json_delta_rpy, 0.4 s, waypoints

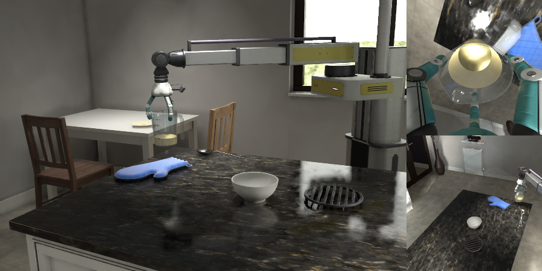R 914 -51 184, -1 1 -100, 70 71 0, 109, tips 0 -63 147, 56 34 147, -51 30 147. Camera 1269 1739 509, -28 -93 -23, -96 29 -3

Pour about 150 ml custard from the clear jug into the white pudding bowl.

{"arm": {"position": {"x": -17.9, "y": 50.1, "z": 1.6}, "rotation": {"roll": 2.9, "pitch": 2.6, "yaw": 0.5}, "grip": 0.66, "thumb": {"thumb_x": 0.0, "thumb_y": 25.4, "thumb_z": -0.8}, "index": {"index_x": -38.6, "index_y": -23.7, "index_z": -4.9}, "middle": {"middle_x": 36.9, "middle_y": -19.7, "middle_z": -7.0}}}
